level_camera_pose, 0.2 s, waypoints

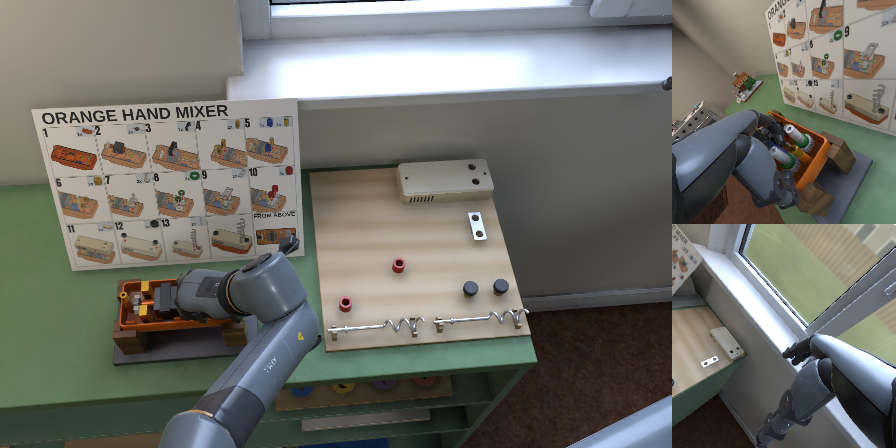R 522 606 579, 0 100 0, -40 0 92, 96, tips 17 -13 122, 29 106 123, 6 107 125, -18 107 121. L -165 905 410, -6 100 1, 95 6 -30, 20, tips 18 -21 108, 26 -71 109, 6 -44 74, -13 -40 66. Camera 1011, 3 84 53, 100 -4 0
R630651395500600500460500592096t500500500i500500500m500500500r500500500 L459726353494600501595506470020t500500500i500500500m500500500r500500500

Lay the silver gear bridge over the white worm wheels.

L460722353494600501595506470020
